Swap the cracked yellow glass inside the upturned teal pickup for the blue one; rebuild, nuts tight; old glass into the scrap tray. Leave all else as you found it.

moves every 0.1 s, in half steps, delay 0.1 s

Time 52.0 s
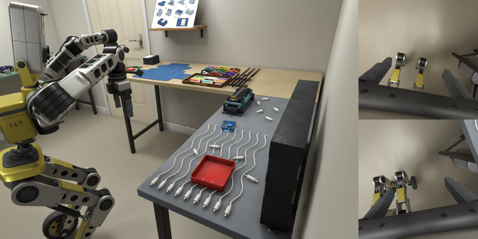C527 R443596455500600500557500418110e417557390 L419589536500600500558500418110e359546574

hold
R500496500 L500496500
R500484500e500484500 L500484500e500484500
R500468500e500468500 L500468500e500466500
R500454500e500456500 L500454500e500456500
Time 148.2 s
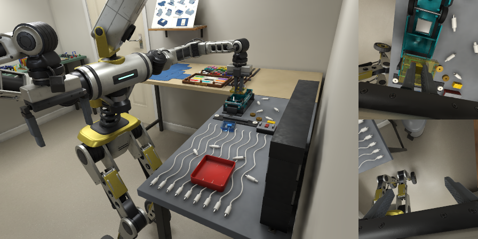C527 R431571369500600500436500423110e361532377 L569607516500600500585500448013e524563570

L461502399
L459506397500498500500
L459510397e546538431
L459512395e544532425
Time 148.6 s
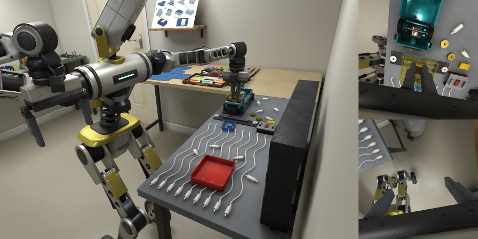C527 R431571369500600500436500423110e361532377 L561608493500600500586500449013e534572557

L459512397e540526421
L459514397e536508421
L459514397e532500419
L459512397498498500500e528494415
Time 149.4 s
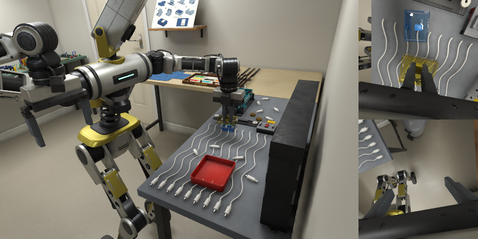C527 R431571369500600500436500423110e361532377 L544614448500600500586500449013e546574519

L459512397
L459512397500498500500
L459514397
L459514397
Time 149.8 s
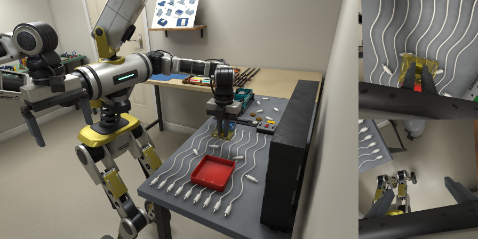C527 R431571369500600500436500423110e361532377 L535617426500600501587500450013e543575496

L461512397498500500500
L462512401
L464512407
L472510427
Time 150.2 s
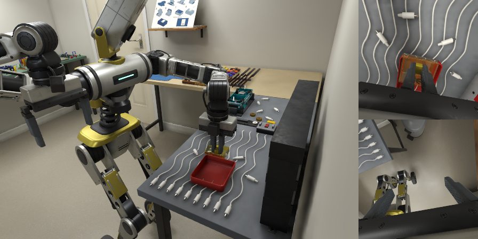C527 R431571369500600500436500423110e361532377 L526619405500600501587500450013e533574475

L481506448
L491504474
hold
hold
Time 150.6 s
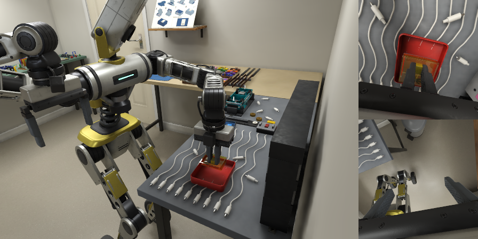C527 R431571369500600500437500423110e361532377 L523620398500600500587500450013e529573469

hold
L500520500
L500538500
L500542500
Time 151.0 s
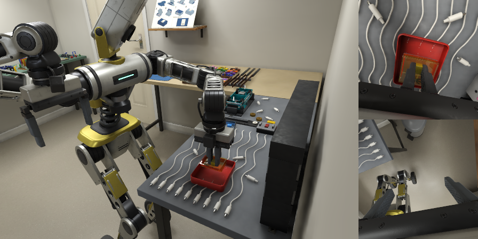C527 R431571369500600500436500423110e361532377 L524624398500600500587500450013e529575469

L500534500
L500524500
L502514500500500500510
L500506500500500500509
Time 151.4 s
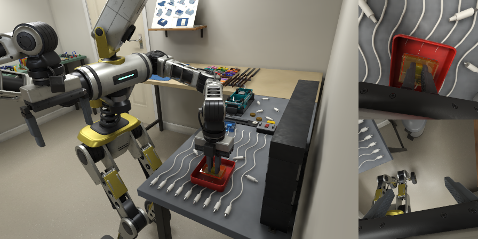C527 R431571369500600500436500423110e361532377 L524630398500600500587500450013e528578469

hold
L500500500
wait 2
L500482500
L500464500
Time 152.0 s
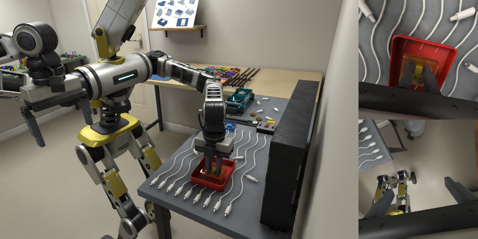C527 R431571369500600500436500423110e361532377 L524630398500600500587500450022e528577469

L502448504
L504444512500506500500
L513450532500518500500
L519466556500530500500
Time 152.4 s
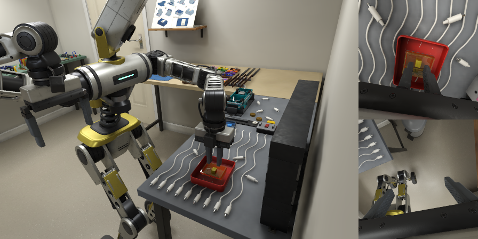C527 R431571369500600500436500423110e361532377 L524619399500600500585500447022e531572472

L528484575500540500500
L534500589502548500500
L536506595502552502500
L536506597500552502500
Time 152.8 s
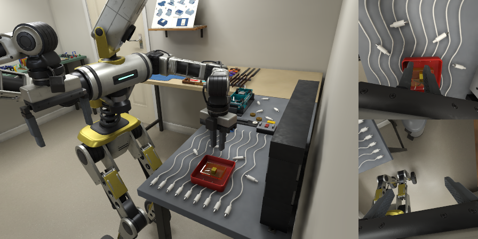C527 R431571369500600500437500423110e361532377 L531616417501600500564500423022e541573490

L536506599500554500500
L537508601502554500500
L536508599502554500500
L538506599502554500500
